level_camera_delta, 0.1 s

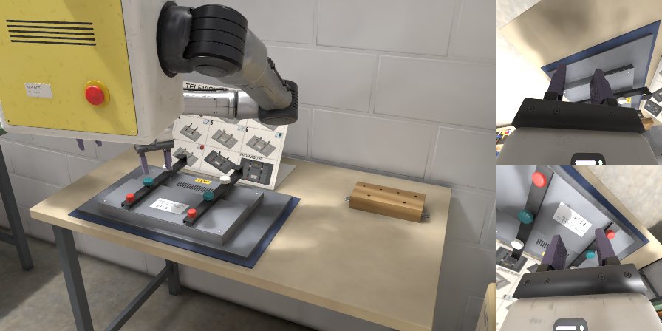R -247 546 1086, 6 99 -14, -93 0 -36, 50. L -494 572 1302, 1 100 -1, 85 0 53, 42. Base. Camera 1531, -1 45 89, 100 1 0

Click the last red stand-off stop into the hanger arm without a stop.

done
